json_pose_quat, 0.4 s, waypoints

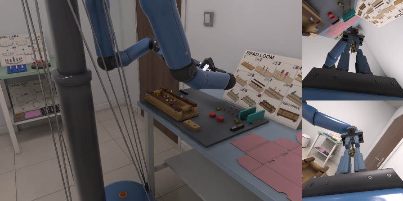R 468 65 238, -25 94 25, 73 1 69, 14. L 453 115 252, 25 -93 -27, 73 0 68, 20. Base. Camera -270 -829 515, 46 80 -39, 86 -51 -2
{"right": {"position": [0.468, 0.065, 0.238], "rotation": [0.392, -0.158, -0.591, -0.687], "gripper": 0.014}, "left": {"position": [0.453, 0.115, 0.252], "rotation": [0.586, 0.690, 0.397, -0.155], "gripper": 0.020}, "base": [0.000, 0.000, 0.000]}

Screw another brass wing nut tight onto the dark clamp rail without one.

{"right": {"position": [0.467, 0.065, 0.238], "gripper": 0.000}, "left": {"position": [0.461, 0.092, 0.244], "rotation": [0.584, 0.692, 0.392, -0.160]}}
